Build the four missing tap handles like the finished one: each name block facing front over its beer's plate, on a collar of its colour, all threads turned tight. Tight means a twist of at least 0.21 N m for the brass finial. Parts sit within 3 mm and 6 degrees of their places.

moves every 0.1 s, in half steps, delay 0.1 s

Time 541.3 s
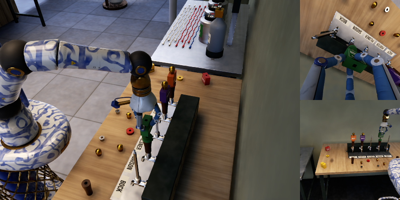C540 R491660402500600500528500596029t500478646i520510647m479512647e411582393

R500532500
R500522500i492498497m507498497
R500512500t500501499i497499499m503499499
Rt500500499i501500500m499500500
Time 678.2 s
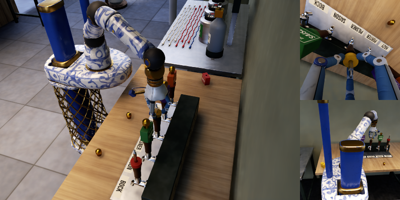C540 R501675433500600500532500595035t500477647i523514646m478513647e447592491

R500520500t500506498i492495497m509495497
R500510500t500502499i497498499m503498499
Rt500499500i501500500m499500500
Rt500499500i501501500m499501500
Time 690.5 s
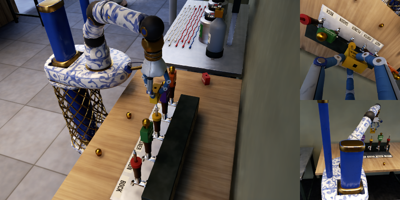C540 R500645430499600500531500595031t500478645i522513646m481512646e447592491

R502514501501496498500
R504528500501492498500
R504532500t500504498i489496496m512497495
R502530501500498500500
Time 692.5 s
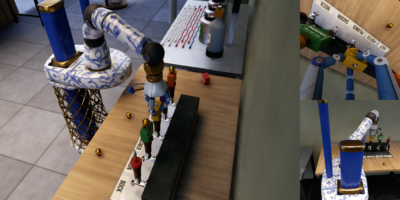C540 R501667430500600500527500596038t500474646i525514646m478514646e444594488

Rt500498501m497501500
Rt500498501
hold
Rt500499500
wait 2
Rt500496500i503502500m497502500
hold
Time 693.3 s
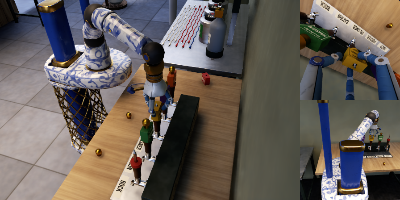C540 R501667430500600500527500596045t500470646i526515646m474515646e444594488

Rt500497500
hold
R500488500
R499466502
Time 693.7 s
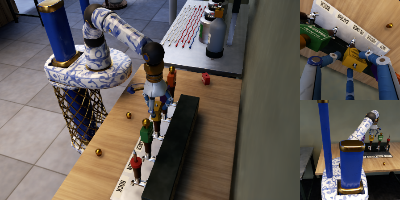C540 R501667430500600500527500596051t500466646i529517646m471517647e444594488

R491450514
R477444535
R463458555500498500500e453442544
R450490574e441438554
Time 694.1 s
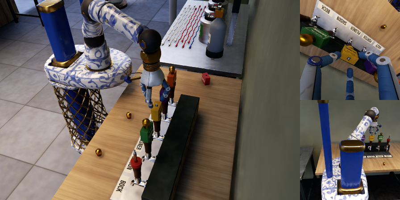C540 R497656435500600500527500596051t500466646i529517646m471517647e442588492

R445522580
R447544579
R453558571
R458570562
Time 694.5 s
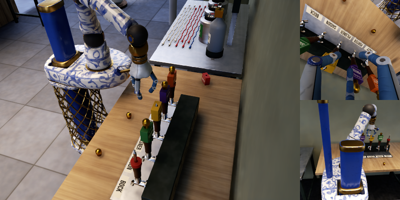C540 R486662452500600499526500596052t500466646i529517646m471517647e430575505

R462576557502498501500t500502500i498498500m502498500
R463580555t500505499i494496498m507496498
R464582554t500501500i499499500m502499500
R465582552m499501500
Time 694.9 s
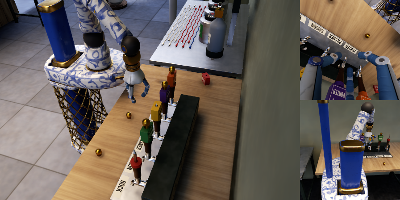C540 R477680465500600500525500597045t500469646i526515646m474515646e427572511

R465582550t500499501i502501501m498501501
R465582552
R463580551t500502500i498499500m503498500
R465578550499498502500t500501500i499500500m501500500
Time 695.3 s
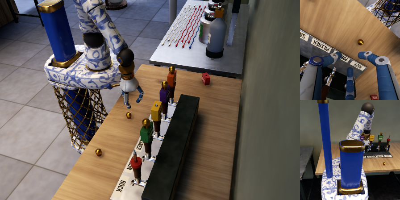C540 R469698477500600500525500597047t500468647i527516646m473516647e428572510

R471570544m499500500
R478552532i501500500m499501500
R486530520
hold
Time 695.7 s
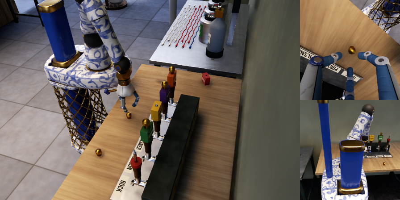C540 R463712486500600500525500597046t500469647i527515646m473515646e433576505

R499500502
hold
R500500500
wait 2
R502522501t500503500i498499500m502499500
R501544503t500503499i497499499m503498499
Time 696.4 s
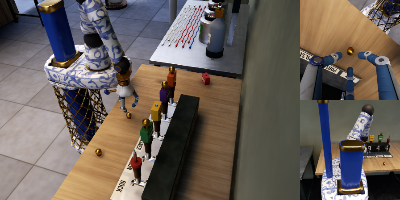C540 R463712486500600500525500597046t500469647i527515646m473516646e434576505

R502554501t500506498i493496498m507496498
R502554501t500501500i500501500m499500500
R500542500498500499500t500503500i498499500m502498500
R500528500t500498501i501501501m498501501
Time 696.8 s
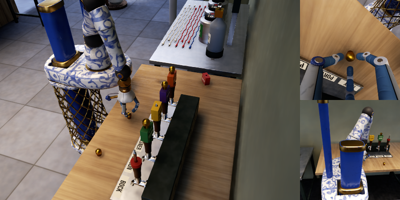C540 R463724487500600501525500597036t500474645i523513645m478513645e443583499

R498514499
hold
hold
hold
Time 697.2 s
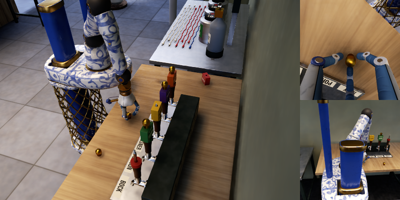C540 R463728486500600500525500597040t500472646i524514646m476514646e447586497

Rt500505500i497498500m504498500
hold
hold
Rt500505500i497498500m504498500
Rt500505500i497498500m503498500
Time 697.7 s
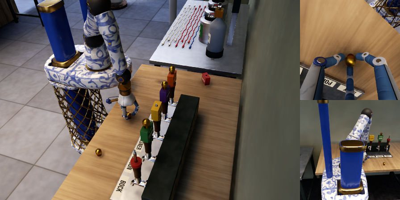C540 R463727487500600500525500597032t500477646i521512646m479512646e447586498

Ri497498500m504498500
Rt500505500i497498500m504498500
Rt500499500i496498500m499500500
Rt500503499i497498499m503498498
Rt500506497i493496497m508495496
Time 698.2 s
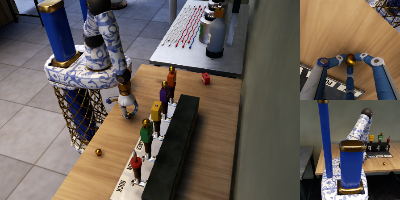C540 R463727487500600500525500597026t500481647i519511647m481511647e447585498

hold
hold
R500488500
R500470500
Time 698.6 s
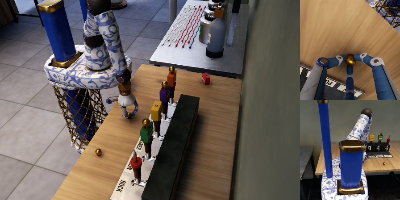C540 R463727486500600500525500597024t500482646i518510646m482510646e447586498

R505448494i494497497
R516428481501498498500
R524416467t500506497i493496496m508496496
R528414460502498501500t500507497i491495496m510495496
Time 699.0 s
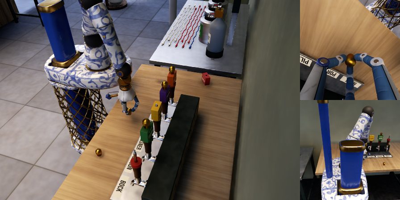C540 R465717485500600499524500597024t500482646i518510646m482510646e437579501

R530416459502496501500t500508496i490495495m511494495
R531418457
R531418457501498498500t500507497
R531418457500496500500
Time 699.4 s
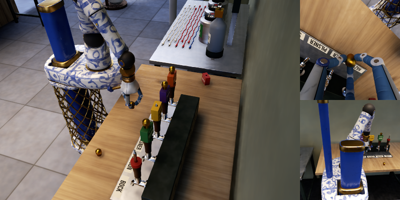C540 R471698475500600500522500598023t500482646i518510646m482510646e428574507

R531418457500496500500
R531418457
R532420455500498500500
R532420455500496500500
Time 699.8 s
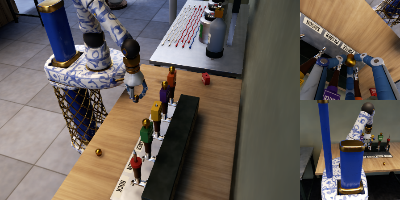C540 R478680466500600500520500598023t500482646i518510646m482510646e427572510

R535424454500496500500
R537426449500496500500
R541432442
R544440439498496499500
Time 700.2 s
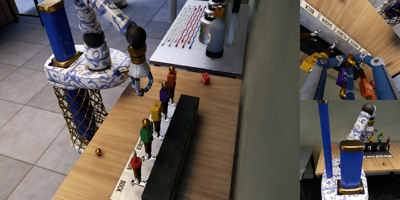C540 R486662455500600500517500599023t500482646i518510646m482510646e429574507

R546452435
R550468431500498500500
R546484435500498500500
R536492451498498499500
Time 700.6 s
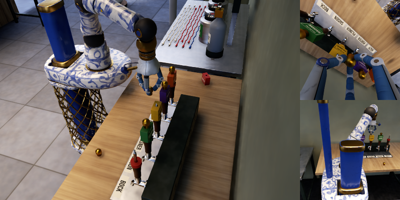C540 R496651441500600501515499599023t500482646i518510646m482510646e438583496

R520496472
R508498488
hold
hold
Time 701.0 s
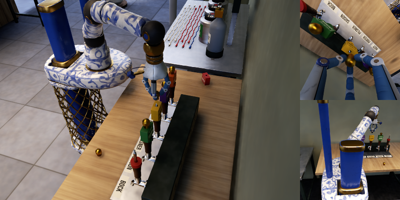C540 R501650433500600500514500599023t500482646i518510646m482510646e444591491

hold
hold
R500514500
R500530500
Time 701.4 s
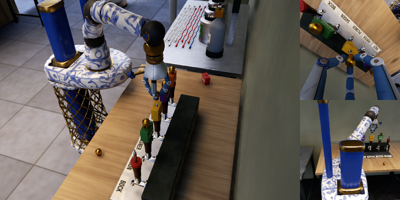C540 R502651433500600500514500599023t500482646i518510646m482510646e444590491

R499530497
R498524499
R500518500
R500512500
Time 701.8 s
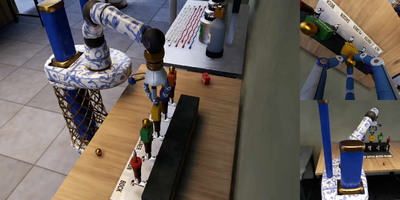C540 R501657433500600500514500599023t500482646i518510646m482510646e443591490

R500506500
hold
hold
R502500501500516500500
R502502501500542500500
